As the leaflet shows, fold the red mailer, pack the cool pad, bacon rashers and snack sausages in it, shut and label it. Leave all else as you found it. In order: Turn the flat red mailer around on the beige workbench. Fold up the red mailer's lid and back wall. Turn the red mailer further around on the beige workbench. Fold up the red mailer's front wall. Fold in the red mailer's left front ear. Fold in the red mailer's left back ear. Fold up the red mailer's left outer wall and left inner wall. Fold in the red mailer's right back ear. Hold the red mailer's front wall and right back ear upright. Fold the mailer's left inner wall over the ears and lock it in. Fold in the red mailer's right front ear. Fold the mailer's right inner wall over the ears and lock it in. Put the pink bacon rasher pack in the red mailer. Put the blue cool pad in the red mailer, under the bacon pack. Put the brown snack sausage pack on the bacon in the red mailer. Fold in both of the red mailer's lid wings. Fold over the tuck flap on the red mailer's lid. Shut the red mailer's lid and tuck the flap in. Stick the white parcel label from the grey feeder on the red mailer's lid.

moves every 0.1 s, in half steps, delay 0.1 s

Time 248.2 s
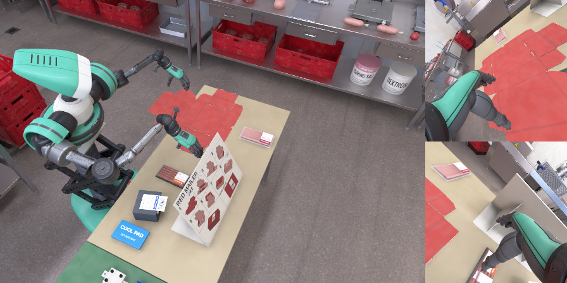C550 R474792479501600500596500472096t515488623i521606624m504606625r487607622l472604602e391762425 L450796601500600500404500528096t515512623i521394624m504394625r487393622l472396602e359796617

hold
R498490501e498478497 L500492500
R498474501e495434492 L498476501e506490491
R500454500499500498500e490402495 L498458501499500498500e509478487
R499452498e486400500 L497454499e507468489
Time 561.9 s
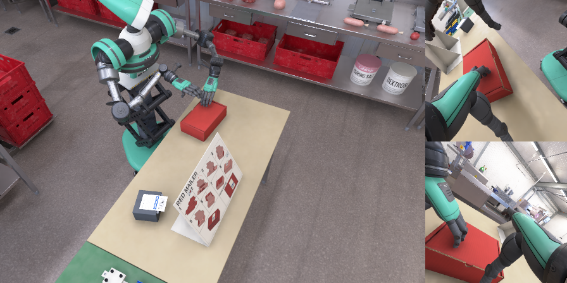C550 R475787567542586470570449450096t515463606i521630607m504630608r487631604l469625583e382781531 L496811597505599511542487590096t516536606i521370607m504370608r488369604l469375583e490772693

R499500498
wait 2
Re492524514
R501500502e484550534
Re480564548
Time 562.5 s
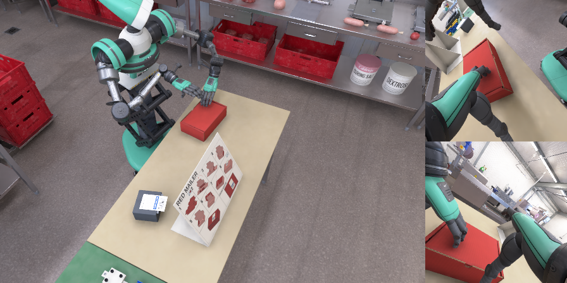C550 R475787567542586470570449450096t515463606i521630607m504630608r487631604l469625583e381786534 L496811597505599511542487590096t516536606i521370607m504370608r488369604l469375583e490772693

Re480562555
Re481562559
R500500500499500498500e479560565
Re481556571
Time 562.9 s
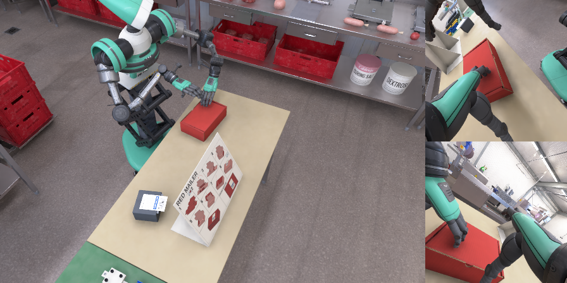C550 R475787567542586471570449450096t515463606i521630607m504630608r487631604l469625583e377798546 L496811597505599511542487590096t516536606i521370607m504369608r488369604l469375583e490772693

R500498500e483550574 Lm501500500
Re487532555
R499500498
hold
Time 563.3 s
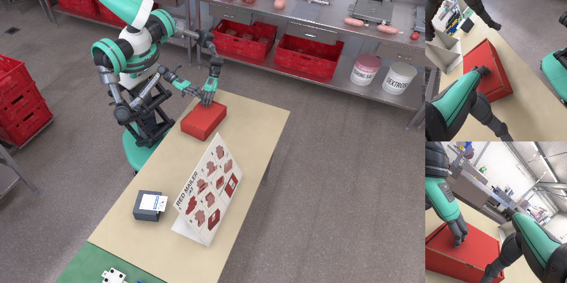C550 R475787567542586471570449450096t515463606i521630607m504630608r487631604l469625583e374805557 L496811597505599511542487590096t516536606i521370607m504369608r488369604l469375583e490772693

hold
hold
R475502459503496505500t500502502i500497503m500498502r500498502l501498503 L500488500t500498502i500502502m500503503r500502502l501502502
R447504415506490510500t500508507i500491507m500492507r500492507l502493508 L500470500t500492507i500508507m500508507r500508507l502506507
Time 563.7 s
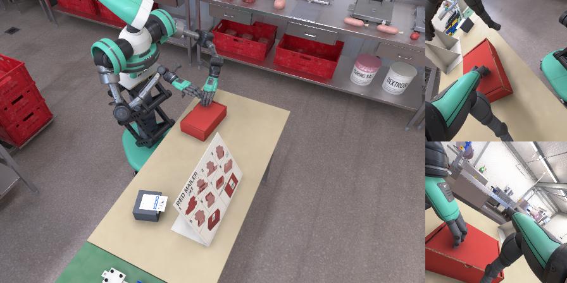C550 R475787567542586471570449451096t515463606i521630607m504630609r487631604l469625583e372805555 L496811597505599512542487590096t516536606i521370607m504369608r488369604l469375583e490772693

R434502390508488514500t500512510i500487511m500488510r500488510l502490511 L498442497t500488510i500511510m499512510r500512510l502509510
R434502390507490515500t500511508i500487509m500487509r500488509l502490510 L501422497497500499500t500489508i500512509m500512509r500512509
R435504392507490515500t501508505i500487508m500487508r500488508l501489509 L513412501483496503500t500492505i500513508m500513508r500512508l501509508
R432504396507490515500t501505503i500486508m500488508r500488507l500489508 L528418506467494511500t500495503i500513508m500513508r500512507l501511509
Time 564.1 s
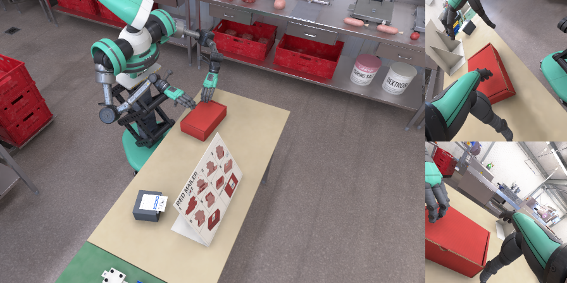C550 R461788545535591478578458454096t515475616i521616618m504617619r487618615l472614595e352798544 L496799597506599510542488590096t515525616i521383617m504382619r488382614l471384593e492768693

R429504398508490514500t500504502i500489506m500489505r500489506l500490507 L539442509450490517500t500497502m500505503r500510506l500510508
R427504399508490514500t500504502i500489504m500488503r500489504l500491506 L546466509437488520500t500497502i500505503m500505503r500504503l500505503e467506580
R429504398508490514500t500505503i500489502m500487501r500490502l500492504 L551480510431486522500t500495502i500503501r500502502l500503502
R432502396506490513500t500508504i500490500m500488500r500489500l500493504 L553484509431484522500t500493503m500501500
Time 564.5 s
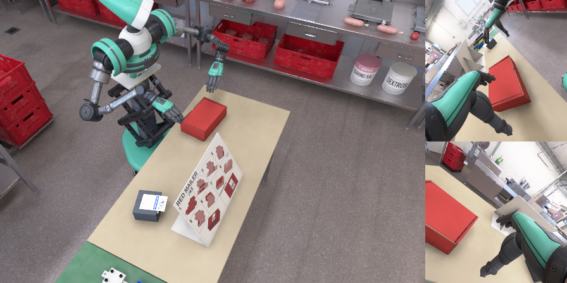C550 R446790524528595486585469458096t515481619i521601626m504602625r487604622l472601604e333785537 L503788597494596473535527590096t516520619i521393624m504391624r488392621l472395601e486769707

R434504395506490513500t500507504i500489500m500489500r500489500l500496502 L552488508431484522500t500492502i500506502m500505501
R437504400506492513500t500511504i500490500m500488500r500489500l500499501e469468496 L551490506431484522500t500500501i499500500m500501500
R460502436505494508500t500510502i500488500m500488500r500488500l500497501 L551494506431486522500t500497502
Rt500509501i500489500m500488500r500488500l500492503 L548496505436486522500t500499501i500497499
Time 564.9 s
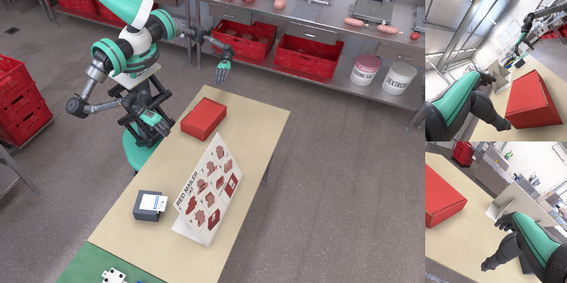C550 R433790503520598492590478463081t515491624i521587626m504587626r487590622l472597606e325778537 L513783596485570431519571568096t515514622i521396625m504395625r488393622l472395602e476782710

R499500498t500510500i500489500m500488500r500488500l500488502 L531500504459490514500t500498501m500499500
Rt500511500i500488500m500488500r500488500l500487501 L513502501483494506500
Rt500511500i500487500m500488500r500488500 L503500501
Rt500511500i500494500m500494500r500489500l500490499 L500502500500500500500
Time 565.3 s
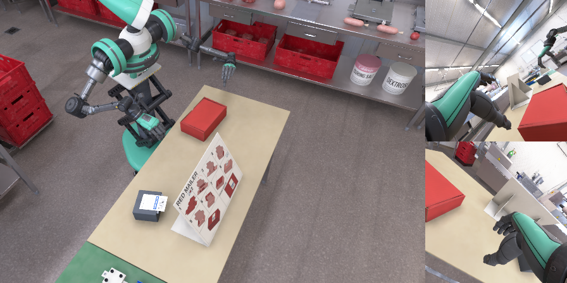C550 R432790502520598492591479464052t515504625i521572626m504572626r487574622l473581610e325778536 L518782596484549415509587549096t515513623i521394624m504393625r488393622l472395602e471791705

Rt500511500i500494500m500495500r500495500l500489500
Rt500511500r500496500l500490500
Rt500512500l500495500 L500500500
Rt500513500l500497500
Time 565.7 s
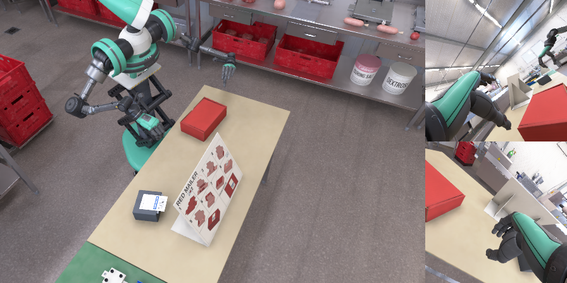C550 R432791502520598492591479464032t515518625i521565626m504565626r487566622l473569609e325778536 L518782596484550415509587549096t515512623i521394624m504393625r488393622l472395602e471790705

Rt500506499i500497499m500498499
Rt500502500i500500499m500499500
Rt500503500i500501500 B501497500
Rm500501500 B503492499
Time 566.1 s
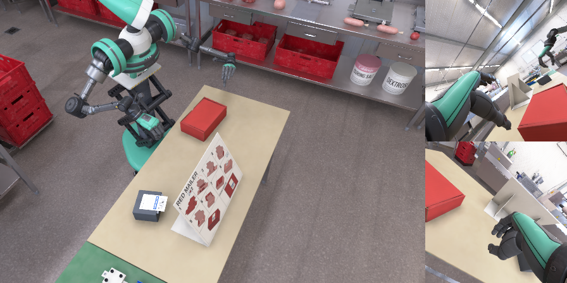C550 R432790502520598492591479464022t515526624i521563625m504564625r487565622l473567609e325778536 L518782596484550415509587549096t515512623i521394624m504393625r488393622l472395602e471790705

R499500498 B505484498
B507476496
B509468495
B511462494
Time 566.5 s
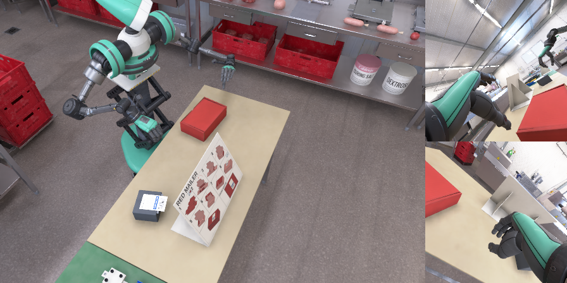C550 R429790495519598492591479463020t515529625i521565626m504565625r487565622l473567609e320778528 L515782588484550415509587549096t515512623i521394624m504393625r488393622l472395602e468790695

B513456494
B515450493
B517444492
B518439492
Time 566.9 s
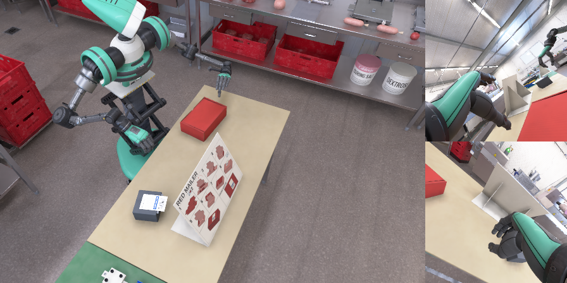C550 R419790476519598492590479461020t515529625i521565626m504565625r487565622l473567609e311778510 L507782567482550415510587548096t515512623i521394624m504393625r488393622l472395602e462790674

B519435491
B520432490
B521430490
B521428490
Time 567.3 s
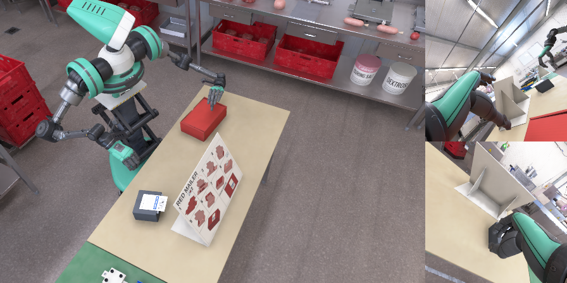C550 R405790448519598491589479459020t515529625i521565626m504565625r487565622l473567609e297778485 L495782537480550416512587548096t515512623i521394624m504393625r488393622l472395602e453790645

B522427490
B522427490
B521428490
B520430490
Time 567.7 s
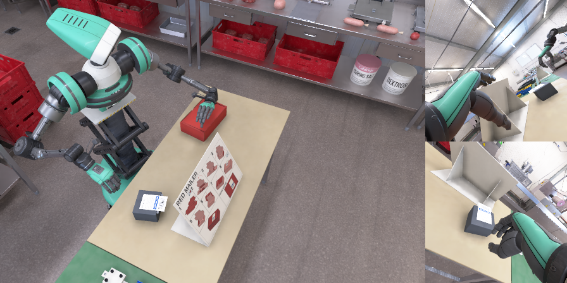C550 R388791418519598491588479456020t515529625i521565626m504565625r487565622l473567609e282778458 L481782505477550416513587548096t515512623i521394624m504393625r488393622l472395602e442790614

B520432490
B519436491
B518440491
B516445492
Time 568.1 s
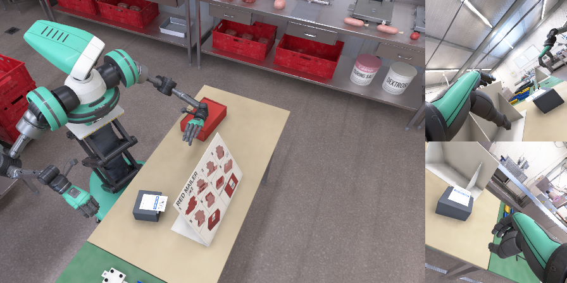C550 R372791392519598490586479454020t515529625i521565626m504565625r487565622l473567609e267778435 L467782476475550417514587548096t515512623i521394624m504393625r488393622l472395602e432790586

B515450493
B513456494
B511462495
B509469496
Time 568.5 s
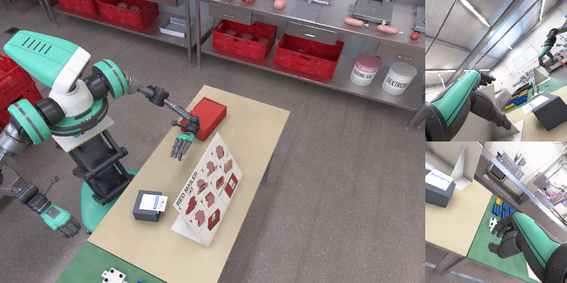C550 R360791372519598490585479452020t515529625i521565626m504565625r487565622l473567609e257778419 L457782454474550418515587548096t515512623i521394624m504393625r488393622l472395602e424790567

B507477497
B505485497
B503492499
hold
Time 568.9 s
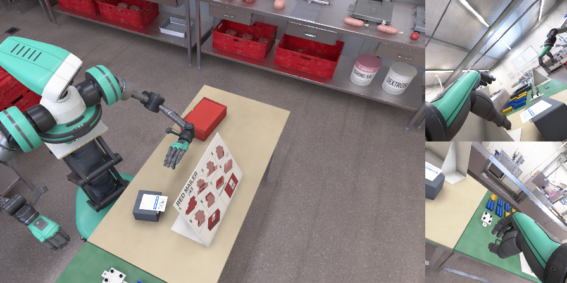C550 R354791364518598490585479452020t515529625i521565626m504565625r487565622l473567609e253778413 L452782445473550418516587547096t515512623i521394624m504393625r488393622l472395602e421790559

hold
hold
hold
hold
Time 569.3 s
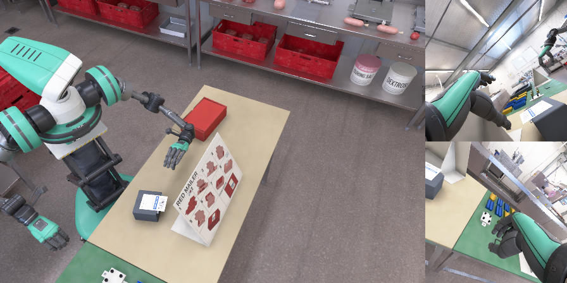C550 R355790364518598490585479452020t515529625i521565626m504565625r487565622l473567609e253778413 L452782446473550418516587547096t515512623i521394624m504393625r488393622l472395602e421790560

hold
Li499500500m500510501r500504500
Li497500500m500535493r500528499l501513506
Li495501500m501555471r501556482l504543504
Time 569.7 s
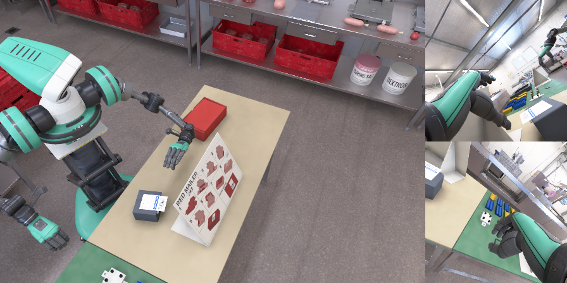C550 R354790364518598490585479452020t515529625i521565626m504565625r487565622l473567609e253778413 L452782445473550418516587547096t515512623i521394624m504399625r488396622l472396602e421790560

Li495501500m502549456r502558456l507563481
Lm502527462r502537451l506550455
Li499500500m501508480l502522457
Lm500502493l500502477
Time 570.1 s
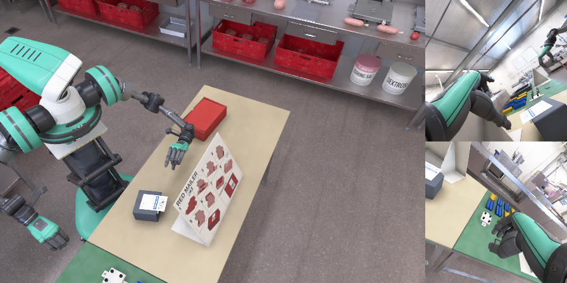C550 R354790364518598490585479452020t515529625i521565626m504565625r487565622l473567609e253778413 L452782445473550418516587547072t515512623i515395624m506456582r490460577l479463575e421790560

Lm500500494l500499492
L499510498t500496501i500503501r500499495l501499496
L498540489t500491501i500509501
L496570482t500489501i500511501
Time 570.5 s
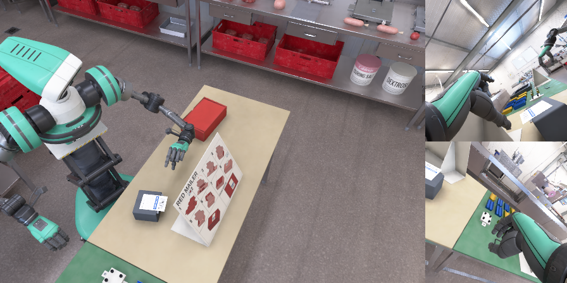C550 R354790364518598490585479452020t515529625i521565626m504565625r487565622l473567609e253778413 L452783445473550418516587547069t515510624i515396624m506456574r490460568l479461560e420792558

L492584476t500487500i500512500
L493586478t500488500i500513500e485522469
L493586478502500499500t500487500i500513500
L496574482t500486500i500513500
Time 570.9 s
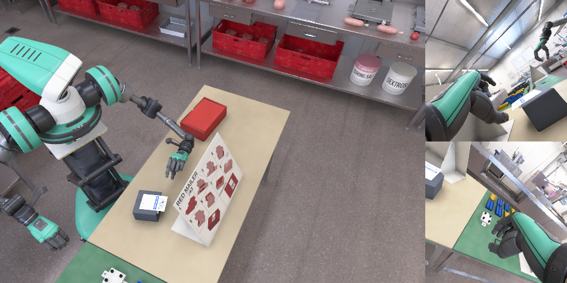C550 R354790364518598490585479452020t515529625i521565626m504565625r487565622l473567609e253778413 L451800441473550418516587547045t516495624i515413625m506456574r490459567l479461560e416797552

L497544488t500487500i500512500
Lt500490500i500505500
Lt500498500i500504500
L498498501t500499500i500503500
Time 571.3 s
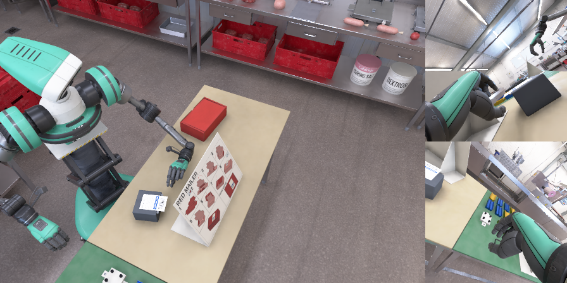C550 R354790364518598490585479452020t515529625i521565626m504565625r487565622l473567609e253778413 L451808438473550418516587547024t515480624i515425625m506456574r490459567l479461560e415798549

Li500502500
Lt500486497i501514497m500500499r500500498l500500499
Lt500498500i500501500m500500501r500500499l500501500
L496502486t500492499i500508499m501500500r500500499l500500499
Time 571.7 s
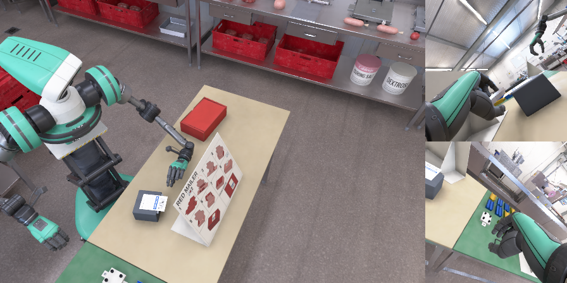C550 R354790364518598490585479452020t515529625i521565626m504565625r487565622l473567609e253778413 L450808438473550418516587547014t515474623i516433624m506456573r490459566l479461559e415798549

L488508462t500505501i499494501m500500501r500500501l500500501
L481512443i499496501
L481512439
L482506445
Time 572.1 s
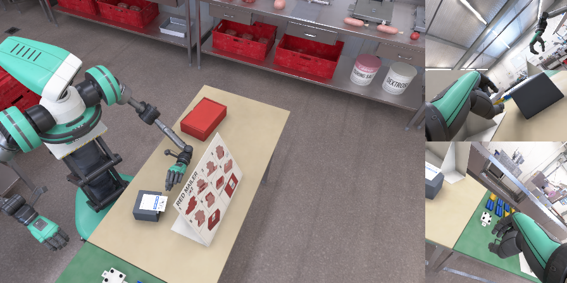C550 R354790364518598490585479452020t515529625i521565626m504565625r487565622l473567609e253778413 L448810430473550418516587547019t515477624i515429625m506456574r490460566l479461560e414800542

L485502453
L488498465e505498478
L491500478
L495500489
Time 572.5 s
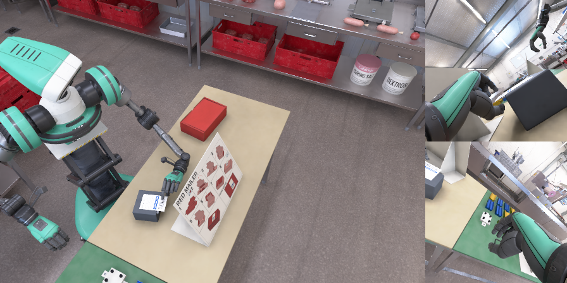C550 R354790364518598490585479452020t515529625i521565626m504565625r487565622l473567609e253778413 L445810421473550418516587547020t515478624i515428626m506456574r490460566l479461560e415800536

hold
hold
hold
Lt500496501i500506500
hold
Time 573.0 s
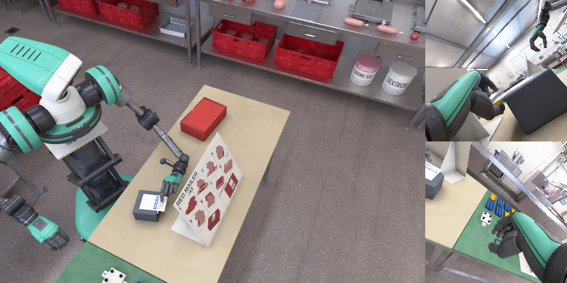C550 R354790364518598490585479452020t515529625i521565626m504565625r487565622l473567609e253778413 L444810420473550418516587547019t515477624i515429626m506456574r490460566l479461560e415800536

Lt500495500i500506500
Lt499494500i500506500
Lt499494500i500506500
Lt500495500i501507500
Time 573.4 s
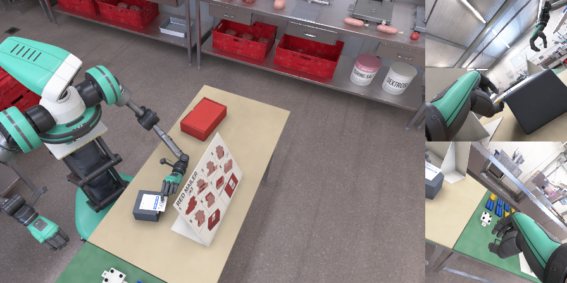C550 R354790364518598490585479452020t515529625i521565626m504565625r487565622l473567609e253778413 L445810420473550418516587547009t515470625i515437626m506456574r490460566l479461560e415800536

Lt500494500i501507500
Lt500494500i501507500
Lt500495500i500507500
Lt500494499i500506499
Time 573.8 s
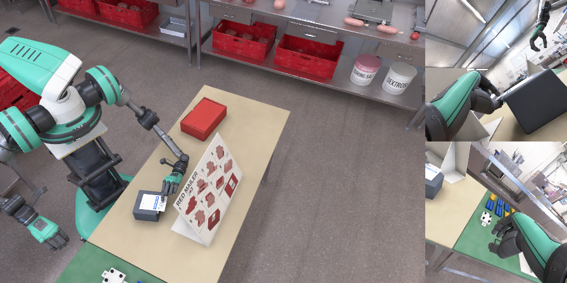C550 R354790364518598490585479452020t515529625i521565626m504565625r487565622l473567609e253778413 L445810420473550418516587547000t515464625i516445626m506456574r490460566l479461560e415800536

Lt500494499
Lt500495500
Lt500498500
Lt500497499i501507498m500500499r500500499l500500499
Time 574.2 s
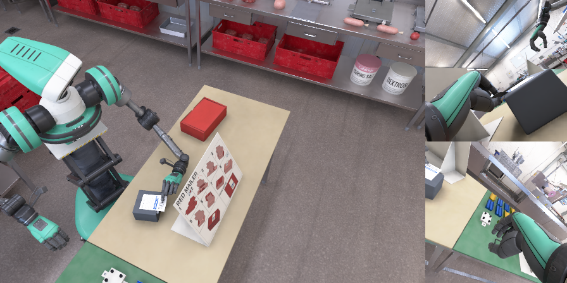C550 R354790364518598490585479452020t515529625i521565626m504565625r487565622l473567609e253778413 L445810420473550418516587547000t515460625i516447626m506456574r490460566l479461560e415800536

Lt501492497i502511496m500500497r500500497l500500497
Lt501489496i502513495l501500497
Lm500500497r500500497
L502500499t501488496i502513496m500500497r500500497l501499497
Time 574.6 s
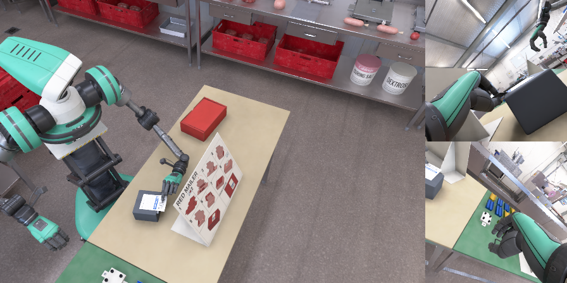C550 R354790364518598490585479452020t515529625i521565626m504565625r487565622l473567609e253778413 L445810420473550418516587547000t515460624i517448625m506456571r490460563l479461557e415800536

Lm500500497
Lt501489496m500500497r500500497
Lm500500497r500500497l500500498
Lm501500497l500500498
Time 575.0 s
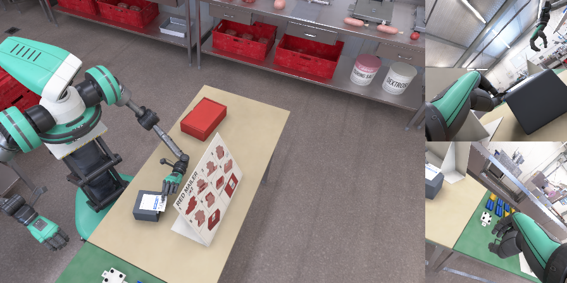C550 R354790364518598490585479452020t515529625i521565626m504565625r487565622l473567609e253778413 L445810420473550418516587547000t515460624i517449626m506456567r490460560l479460554e415800536

L500498500m501500497r500499497l500500498
L500492500
L499484498m500499498l500499499
L494474499m500499498r499499499l500499499
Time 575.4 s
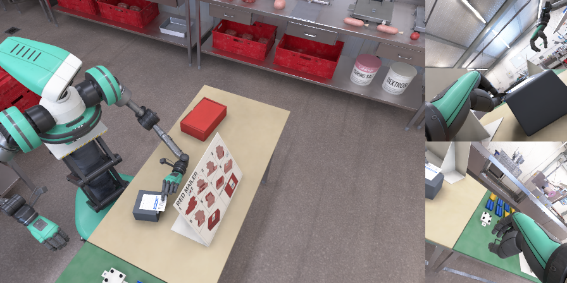C550 R354790364518598490585479452020t515529625i521565626m504565625r487565622l473567609e253778413 L445809420473550418516587548000t515460624i517449625m507456564r490459557l479460552e415800536

L489464502
L485462502
L484460501r500499499l500499499
L484454501
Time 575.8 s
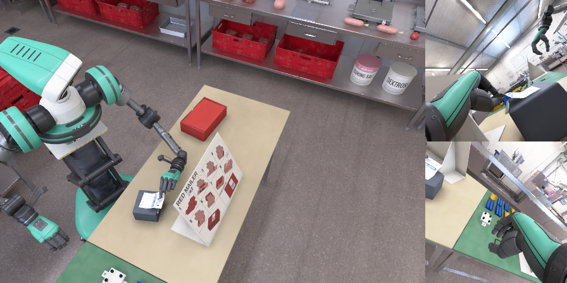C550 R354790364518598490585479452020t515529625i521565626m504565625r487565622l473567609e253778413 L442802420473550418516586548000t515460624i517449625m507455563r490458557l478459551e416799539

L485450502
L489446502e518486517
L494440501
L498434501
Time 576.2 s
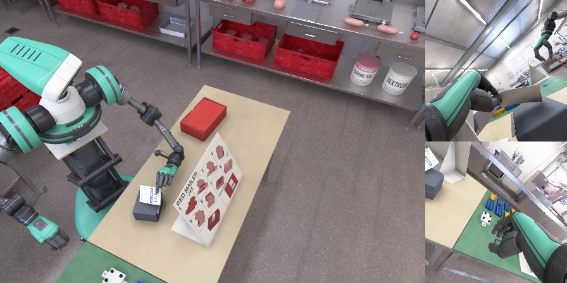C550 R354790364518598490585479452020t515529625i521565626m504565625r487565622l473567609e253778413 L440791421473550418516586548000t515460624i517449625m507455563r490457556l478458551e419797543

L500430500
L500426500
L500426500
L500436500e525474503
